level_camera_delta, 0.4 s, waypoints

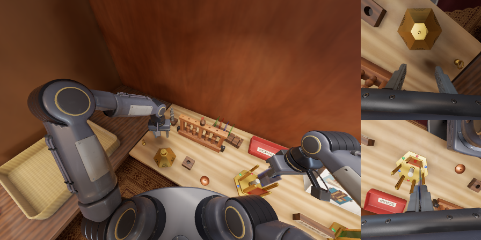R 341 481 141, 0 100 1, -100 0 0, 2. L -109 608 394, 0 100 0, -100 0 0, 55. Base. Head 0 50. Camera 769, 0 77 64, 100 0 0

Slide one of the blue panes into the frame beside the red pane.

R497498472499492500498 L500500501500500500500 B500500500
